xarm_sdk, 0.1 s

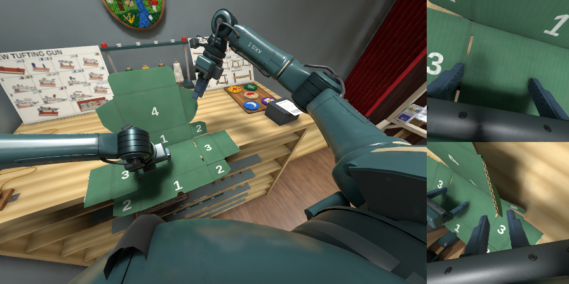R 565 -170 187, 6 43 -90, 68 -67 -28, 28. L 464 47 18, 46 2 -89, 5 -100 0, 101. Base. Camera 103 -32 428, 65 -28 -71, -39 -92 0
right.set_servo_cartesian([564.7, -169.7, 187.3, -162.8, -19.5, 39.6])
right.set_gripper_position(214)
left.set_servo_cartesian([463.5, 47.0, 17.9, 179.9, -27.5, 3.0])
left.set_gripper_position(778)
base.move(0.0, 0.0, 0.0)

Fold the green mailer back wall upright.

right.set_servo_cartesian([568.0, -158.3, 159.3, -161.9, -19.0, 40.3])
right.set_gripper_position(200)
left.set_servo_cartesian([461.6, 47.0, 7.6, 179.6, -26.2, 2.8])
left.set_gripper_position(773)
